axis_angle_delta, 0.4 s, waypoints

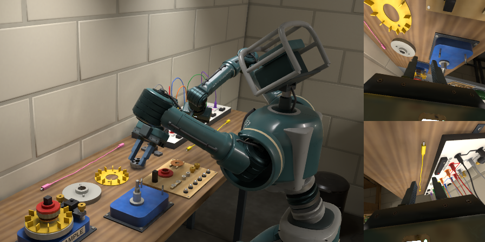R 421 -184 938, 26 -59 -77, 96 28 11, 39. L 424 233 939, 16 57 -80, -99 13 -10, 35. Base. Camera -273 1237 1523, 45 -83 -34, -87 -49 6

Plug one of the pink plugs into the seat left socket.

right position: 0.0 0.0 0.0
left position: 0.0 0.0 0.0
base: 1.2 6.4 0.1
